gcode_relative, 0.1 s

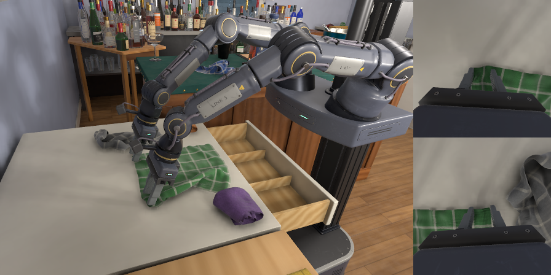R 731 -103 798, 38 0 -93, 0 -100 0, 38. L 731 115 799, 38 0 -93, 0 -100 0, 38. Base. Camera 837 680 1301, -37 -79 -49, -91 41 4

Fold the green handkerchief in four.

T1 G91 G1 X-1.4 Y-0.9 Z10.2
T2 G91 G1 X-1.9 Y0.3 Z11.1
